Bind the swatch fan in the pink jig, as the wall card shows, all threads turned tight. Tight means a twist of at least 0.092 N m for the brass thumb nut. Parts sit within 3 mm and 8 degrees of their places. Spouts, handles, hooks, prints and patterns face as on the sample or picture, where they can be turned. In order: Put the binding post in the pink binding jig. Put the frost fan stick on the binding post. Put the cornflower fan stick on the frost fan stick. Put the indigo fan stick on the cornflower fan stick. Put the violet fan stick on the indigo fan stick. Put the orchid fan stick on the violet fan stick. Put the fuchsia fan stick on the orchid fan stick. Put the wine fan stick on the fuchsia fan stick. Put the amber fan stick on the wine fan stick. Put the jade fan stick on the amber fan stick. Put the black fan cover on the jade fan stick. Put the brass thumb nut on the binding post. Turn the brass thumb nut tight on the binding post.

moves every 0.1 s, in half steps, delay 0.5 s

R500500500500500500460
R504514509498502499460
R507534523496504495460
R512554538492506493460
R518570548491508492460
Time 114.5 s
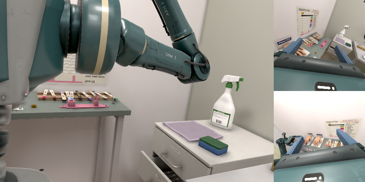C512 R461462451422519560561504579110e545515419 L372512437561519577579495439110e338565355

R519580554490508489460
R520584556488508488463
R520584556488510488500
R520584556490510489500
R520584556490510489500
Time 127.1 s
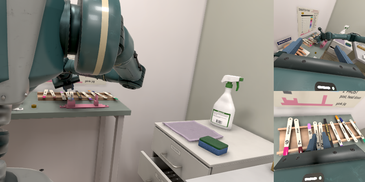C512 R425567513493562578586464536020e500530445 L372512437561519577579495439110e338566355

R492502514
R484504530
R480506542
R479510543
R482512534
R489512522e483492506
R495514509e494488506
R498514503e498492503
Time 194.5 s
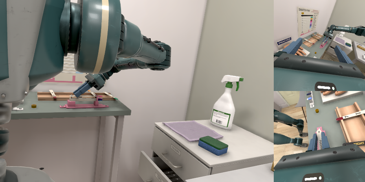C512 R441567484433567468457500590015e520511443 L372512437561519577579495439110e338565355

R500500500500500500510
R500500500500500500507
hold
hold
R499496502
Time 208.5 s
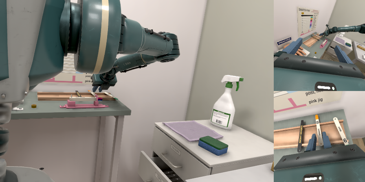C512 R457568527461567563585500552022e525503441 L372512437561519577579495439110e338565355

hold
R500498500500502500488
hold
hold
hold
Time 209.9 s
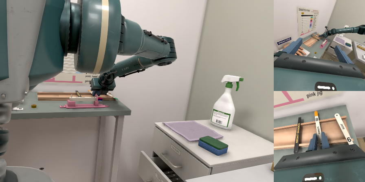C512 R456574527462567563586500552015e523506442 L372512437561519577579495439110e338565355

R490470473500538500500
R491478472500538500500
R491484469500538500500
R491490469500538500500
R491492469500536500500
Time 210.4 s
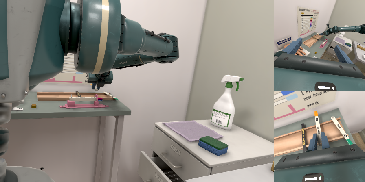C512 R455563524475567569594500534015e525504441 L372512437561519577579495439110e339565355

R490496466498536499500
R491498464498538499500
R489500463501538498500e453504521
R488500465501536498500e451502520
R490500466498536499500e449502519
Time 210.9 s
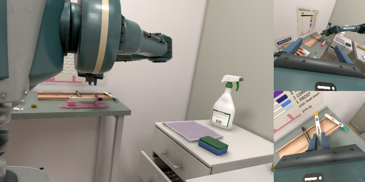C512 R453557516500567574600501500015e519505444 L372512437561519577579495439110e339565355

R490502466498538499500
R490504466500538500500e450502514
R489506463500536500500e448494513
R488506465500536500500e449488511
R488508465498536499500e445492509
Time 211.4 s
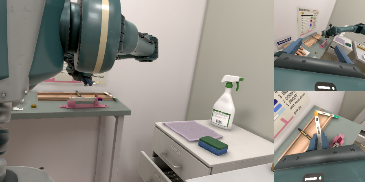C512 R450557507525567570594500466015e508506449 L372512437561519577579495439110e339565354

R488510465498536499500e449494507
R490514466500538500500e450496505
R490516466500538500500e451498503
R489518468500534500500e457498502
R491516476500526500500e465498500
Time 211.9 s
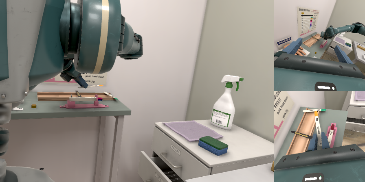C512 R448558497547567557577500436015e494505453 L372512437561519577579495439110e338565355

R495512485500516500500e477498500
R500506493499508502500
hold
R499498502500500500500
hold
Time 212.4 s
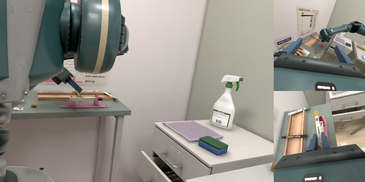C512 R445561488564567538551500414015e481504454 L372512437561519577579495439110e338565355

hold
hold
hold
R500502500
R499502502
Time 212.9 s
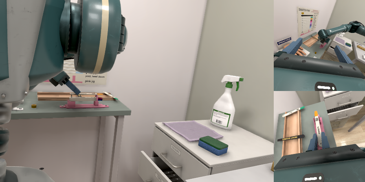C512 R444563486567567533544500410015e478504454 L372512437561519577579495439110e338565355

R498504503500498500500e490490501
R499508502e487486502
R500510500500500500500e493490500
R500512500e496494500
R500508500e493492500
R500506500e493492500
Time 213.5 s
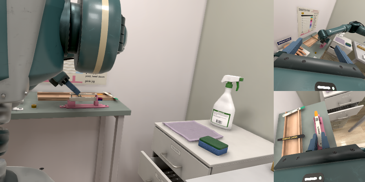C512 R444563486567567533544500410015e478504454 L372512437561519577579495439110e338565355

R500504500e493494500
hold
hold
hold
R500500500500500500510
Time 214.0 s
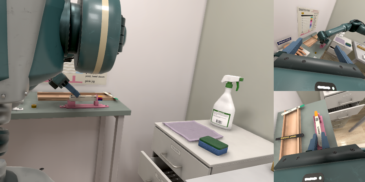C512 R444566487567567533544500410015e476501454 L372512437561519577579495439110e338565355

R500500500500500500507e500492500
Re496488500
hold
R502486504500494500500
R506464513500484500500e516462500
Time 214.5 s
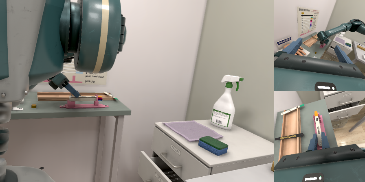C512 R444566487567567533544500410016e475501454 L372512437561519577579495439110e339565354

R513448524500476500500
R519456530500468500500
R523470535500464500500
R524480538500464500500
R523486539502464501500
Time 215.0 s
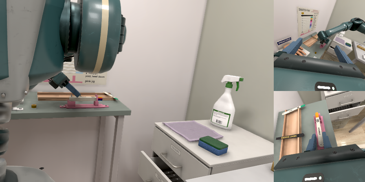C512 R445564487566567535547500412022e475498454 L372512437561519577579495439110e339565354

R523490539502462501500e561494492
R524494538500462500500
R523498539500464500500
R523500539503464499500
R521500538502462501500
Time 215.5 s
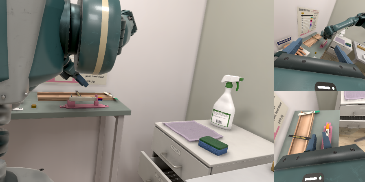C512 R450555496552567553572500430022e487488453 L372512437561519577579495439110e338565355

R524502538500462500500
R524504538500464500500
R524504538500464500500e551500477
R524504538502462501500e549504476
R522506537502464501500e550512474
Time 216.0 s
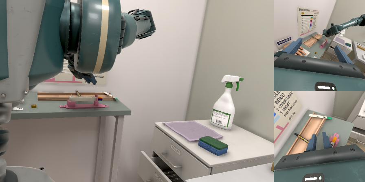C512 R456554507531566568591500459022e503486450 L372512437561519577579495439110e339565354

R522510537500464500500e545518476
R522510537500462500500e538524479
R524512538500462500500e537524478
R524514538502462501500e526520483
R523518535502462501500e520516486
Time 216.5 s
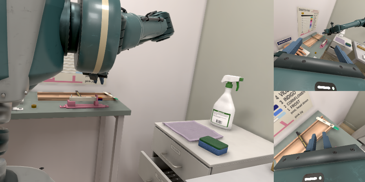C512 R462555516505566575600500493022e517487444 L372512437561519577579495439110e339565354

R521518531500466500500e507514497
R517518526500470500500e499508502
R512518523500472500500e489496507
R513518522500476500500e488502509
R511516521502480501500e494522506
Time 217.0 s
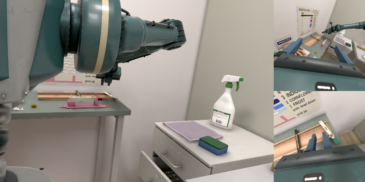C512 R467559527479566572596500527022e527492439 L372512437561519577579495439110e338565355

R509520520502480501500
R510522515500482500500
R508518510500486500500
R505510508503490499500
R502506504501494498500
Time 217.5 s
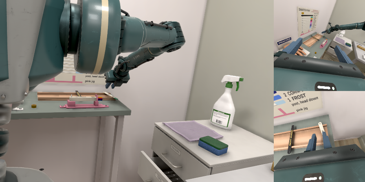C512 R472563534462566565586500550022e527494439 L372512437561519577579495439110e338565355

hold
hold
hold
hold
hold
